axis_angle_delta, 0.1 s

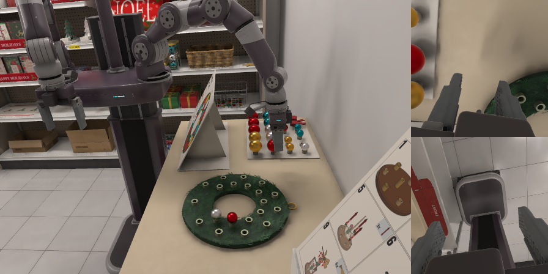R 349 -28 261, 0 0 -100, 0 -100 0, 94. L 242 626 112, 3 6 -100, 100 -2 3, 44. Base. Camera 1136 501 616, -88 -12 -46, -9 99 -8

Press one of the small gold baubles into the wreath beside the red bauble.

right position: 0.0 0.0 0.0; rotation: 0.17 -0.99 -0.02 0.1
left position: -5.1 2.8 -0.3; rotation: -0.01 0.01 1.00 9.5
